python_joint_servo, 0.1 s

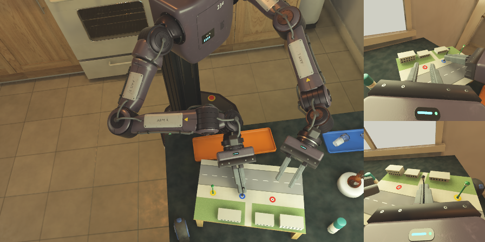R joints 33 61 -34 116 -44 -81 -63, 588 -374 130, 73 -54 -42, -59 -81 0, 1. L joints 89 -14 -124 30 15 37 -69, 667 -276 155, 15 -93 -34, -99 -16 0, 29. Torso joints 620. Camera 761 -660 1007, -46 32 -83, 69 71 -11
right.servo_j([0.577, 1.059, -0.588, 2.027, -0.764, -1.412, -1.106])
right.gripper.move(0.001)
left.servo_j([1.561, -0.243, -2.164, 0.523, 0.257, 0.644, -1.203])
left.gripper.move(0.029)
torso.move(0.620)

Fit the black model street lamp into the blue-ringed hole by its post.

right.servo_j([0.589, 1.071, -0.614, 2.026, -0.750, -1.407, -1.101])
right.gripper.move(0.000)
